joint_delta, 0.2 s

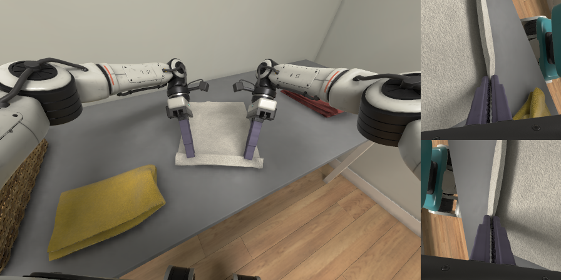R joints 95 5 -119 38 -34 109 -59, 456 -81 811, -66 16 -73, 75 5 -66, 4. L joints 95 15 -112 50 -38 104 -49, 447 100 810, -64 -25 -72, -74 -5 67, 4. Torso joints 214. Base. Head 6 46. Camera 150 8 1184, 69 7 -72, 10 -100 0

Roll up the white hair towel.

R497497500493500505499497 L500500500500500501500496 B500500500
